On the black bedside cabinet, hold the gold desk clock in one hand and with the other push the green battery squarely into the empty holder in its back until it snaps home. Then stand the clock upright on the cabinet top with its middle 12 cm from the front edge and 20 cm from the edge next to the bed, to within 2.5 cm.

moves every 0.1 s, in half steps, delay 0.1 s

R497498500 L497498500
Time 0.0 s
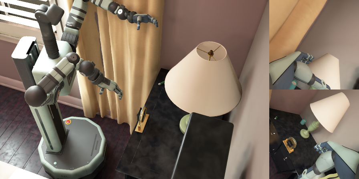C550 R473788487499600501599501489081t513490603i518589604m503590605r489590602e397748451 L519749571523502403405520478081t513510603i518411604m503411605r489410602e428751654

hold
hold
R498500501
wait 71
Li499500500m500510501r500506501
Li497500500m500536490r500528499
Li496500500m501549469r501552479
Li496500500m502537462r502547457
Lm501517471r500526460
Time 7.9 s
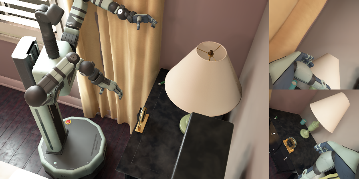C550 R473788487499600501599501489081t513490603i518589604m503590605r489590602e397748451 L519749571523502403405520478069t513510603i515411604m504447594r491441599e428751654

Lm501504488
Lm500502494r501499491
Lm500500496r501500495
Lm500500497r500500497
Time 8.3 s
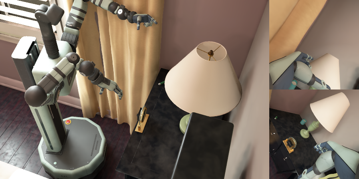C550 R473788487499600501599501489081t513490603i518589604m503590605r489590602e397748451 L519749571523502403405520478061t513511603i513411604m505463566r491467559e428751654

hold
hold
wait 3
R500506497504500499500 L497508497505498503500
R506516495511502498500 L498518489512498505500e503496495
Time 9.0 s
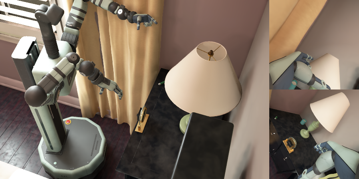C550 R473788487499600501599501489081t513490603i518589604m503590605r489590602e397748451 L519749571523503403405520478061t513511603i513411604m505463563r491467556e428751654

R513530491520504496500 L496528477519496510500e506496492
R518540487526504493500 L496540471525494513500e507490486
R521546484530504492500 L498548467530494513500e510486478
R524552485533504492500e506576449 L499550466533494516500e516486473
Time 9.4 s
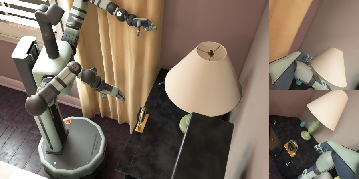C550 R477795485503599516599499486081t513490603i518589604m503590605r489590602e398756444 L519757567526519405404516477061t513511603i513411604m505463563r491467556e428750652

R525554486533504492500e510588448 L500554470534494518500e520488472
R525554486533506492500e507592454 L503558479533494516500e526492472
R525554486535506491500 L508564491533492516500e527492471
R525554486535506491500 L513568499536492516500e524488463
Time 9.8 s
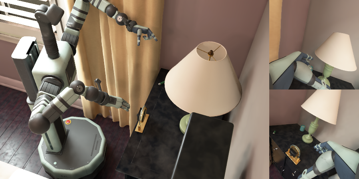C550 R482806482510591540598497482081t513490603i518589604m503590605r489590602e399773433 L519770561526545415404511476061t513511603i513411604m505463563r491467556e432748647

R523554487533504492500 L515570508534494515500e520484456
R523554487533504492500 L518572514533494516500e520484453
R525554489536506492500 L520574517533492516500e525486449
R525556489536506492500 L522574516533492516500e529490445
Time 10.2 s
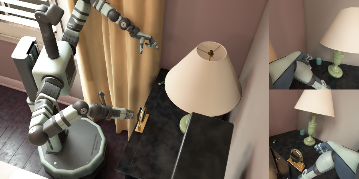C550 R488818480517577561597496477081t513490603i518589604m503590605r489590602e395789428 L523786563524568431404506473061t513511603i513411604m505463563r491467556e436745638

R525556489533504492500 L522576516534494518500
R525556489533504492500 L522576516534494518500
R526556490535506491500 L522576516534492515500
R526556490535506491500 L520576514534492515500
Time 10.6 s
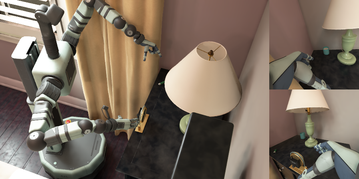C550 R494829478524558578596498473081t513490603i518589604m503590605r489590602e391799427 L528803567517586452405502469061t513511603i513411604m505463563r491467556e442743626

R526558499533506492500 L520576514533494516500
R528562510533506492500 L522576516533494516500
R525560526530504492500 L523576517533494516500
R520554535523504493500 L523578517534492515500
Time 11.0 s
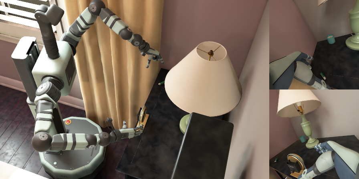C550 R500842478530536588595500468081t513490603i518589604m503590605r489590602e397800427 L533820571509597476407499464061t513511603i513411604m505463563r491467556e450746611

R513540536516504494500 L522578516534492515500
R508524527510502496500 L520578514533494516500
R502508517 L520578517533494516500
L521578518534492515500
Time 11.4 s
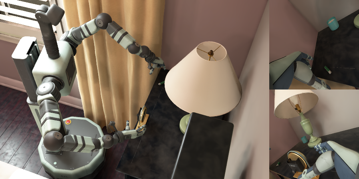C550 R503850484532526591594500466081t513490603i518589604m503590605r489590602e409802429 L538837574497600501409498459061t513511603i513411604m505463563r491467556e459757594

R497498503 L521580521534492515500
L521578524534494515500
R498498501 L522576528532494515500
L520566525528494513500
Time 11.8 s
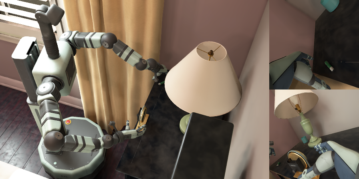C550 R503850484532526591594500466081t513490603i518589604m503590605r489590602e409802429 L543854580485596526412499453061t513511603i513411604m505463563r491467556e466778578

L513548518521498508500
L506532510514500507500
L499514508507500502500
hold
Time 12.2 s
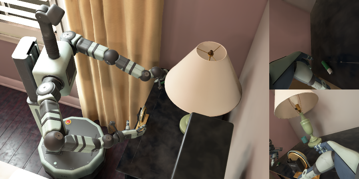C550 R503850484532526591594500466081t513490603i518589604m503590605r489590602e409802429 L547864583478590538413499451061t513511603i513411604m505463563r491467556e468804572

hold
hold
hold
hold
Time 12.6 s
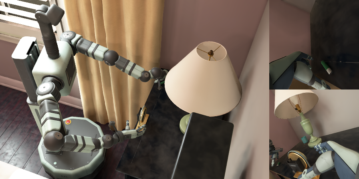C550 R503850484532526591594500466081t513490603i518589604m503590605r489590602e409802429 L547864583479590538413500451061t513511603i513411604m505463563r491467556e468805572

hold
R498496504 L494496508
hold
hold
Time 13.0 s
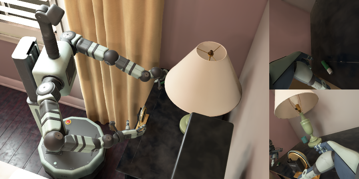C550 R503850484532526591594500466081t513490603i518589604m503590605r489590602e409802429 L547863583479590538413500451061t513511603i513411604m505463563r491467556e468805572

R497498503
hold
L494498502
hold
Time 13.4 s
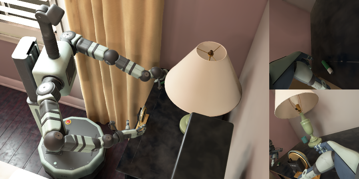C550 R503850485532526591594500466081t513490603i518589604m503590605r489590602e409802429 L547864584479590538413500451061t513511603i513411604m505463563r491467556e468804572

hold
L495498504
hold
hold
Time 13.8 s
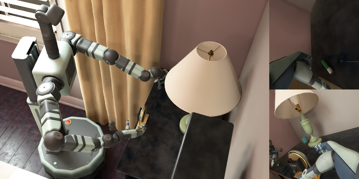C550 R503850485532526591594500466081t513490603i518589604m503590605r489590602e409802429 L546864583479590538413500451061t513511603i513411604m505463563r491467556e468804572

hold
R503500516t500501500i500499500m500499500r500499500 L498514501500498500500t500499500i500504501
R512504532500498500500t500504501i500496501m500495500r500496500 L500528500500496500500t500496501
R518510548500496500500t500504501i500495501r500495500 L499538498t500494502i500507502m500500499r500499499
R520514559t500506501i500493501m500495500r500495500 L497532500500498500500t500498501i500500501m500500499
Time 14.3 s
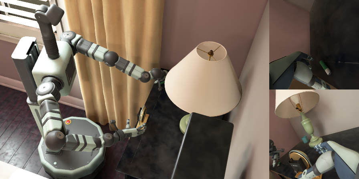C550 R505850488532526591594500467081t513491604i518587605m503588605r490588602e412802430 L547867583478590538414500450058t513509604i513415605m505463563r491467556e468809572

R519516564t500507500i500494500m500495500r500495500 L494518502m501500500
R517512562i500496500m500495500r500495500 L494504502m500500501
R512510550t500504500i500496500m500495500r500495500 Lr500500501
R508508536t500506500i500495500m500495500r500495500
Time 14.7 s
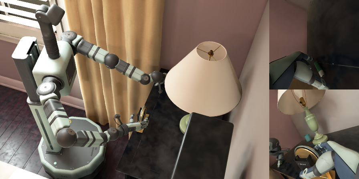C550 R509854500531526592595500468069t513499604i518579605m503581605r490582602e423803435 L547871583478590538414500449055t513507604i513416606m506463562r491466555e468814573

R503502519t500506500m500495500r500495500
Rt500505500i500496500m500495500r500495500
Rt500505500i500495500m500495500r500495500
Rt500505500m500495500r500495500
